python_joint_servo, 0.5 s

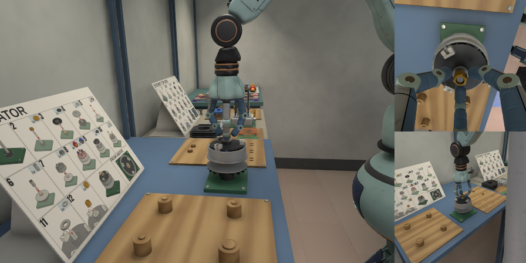R joints -19 13 117 -4 42 -150, 386 137 135, 2 0 -100, -99 13 -2, 28, tips 0 -22 146, 19 11 147, -19 11 146. Torso joints 287. Base. Camera 97 789 342, 48 -83 -27, -87 -49 -4
arm.servo_j([-0.340, 0.234, 2.044, -0.069, 0.733, -2.626])
arm.gripper.move(0.028)
arm.move_thumb(0.000, -0.022, 0.146)
arm.move_index(0.019, 0.011, 0.147)
arm.move_middle(-0.019, 0.011, 0.146)
torso.move(0.287)
base.move(0.000, 0.000, 0.000)

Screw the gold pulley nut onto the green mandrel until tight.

arm.servo_j([-0.344, 0.231, 2.048, -0.081, 0.727, -2.891])
arm.gripper.move(0.002)
arm.move_thumb(0.000, -0.014, 0.146)
arm.move_index(0.011, 0.007, 0.147)
arm.move_middle(-0.011, 0.007, 0.146)
